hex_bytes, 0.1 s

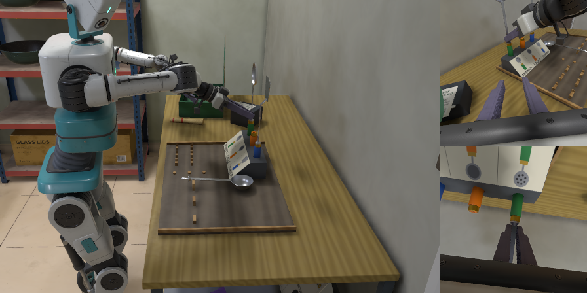R 133 630 1535, 87 49 5, -6 0 100, 11. L -75 633 1711, 68 43 -59, -65 -1 -76, 39. Base. Camera 794, 1 45 89, 100 -2 0

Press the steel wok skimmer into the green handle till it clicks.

82F80081C800800800FF6800800800800800800B18800800800
